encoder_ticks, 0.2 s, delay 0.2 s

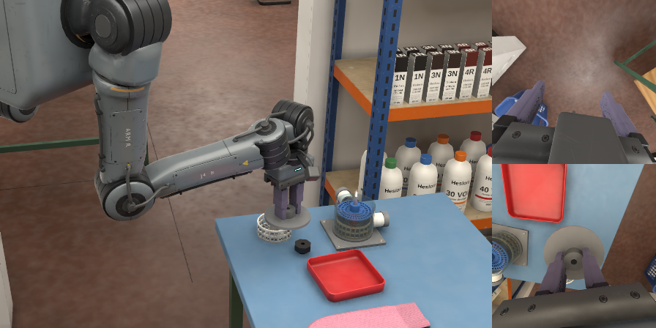R joints -2 -12 31 114 -32 -108 -75, 366 -345 139, 0 -1 -100, -96 27 0, 29. L joints 15 3 5 84 8 -99 -14, 515 312 109, 0 0 -100, 0 -100 0, 94. Torso joints 619. Base. Camera -739 -1063 975, 70 53 -49, 61 -79 2
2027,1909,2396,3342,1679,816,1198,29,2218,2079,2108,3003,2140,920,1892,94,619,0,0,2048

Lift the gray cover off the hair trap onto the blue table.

1904,1954,2335,3285,1711,977,1239,0,2218,2079,2107,3003,2140,920,1892,94,618,0,0,2048
